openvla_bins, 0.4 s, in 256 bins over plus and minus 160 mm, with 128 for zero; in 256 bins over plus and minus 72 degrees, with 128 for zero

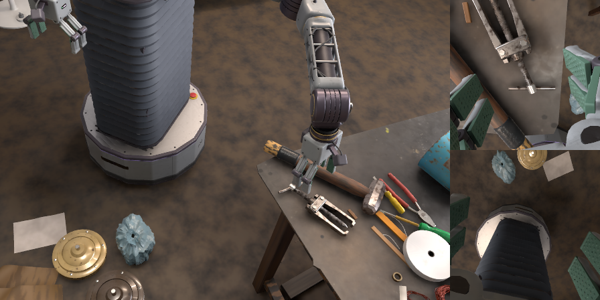R -435 -286 1119, -10 62 78, -92 -36 16, 112. L 228 64 1091, 1 70 72, -73 49 -47, 88. Camera 996, 10 -62 -78

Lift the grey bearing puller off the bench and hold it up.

128 128 128 128 128 128 255 143 143 133 127 122 121 200
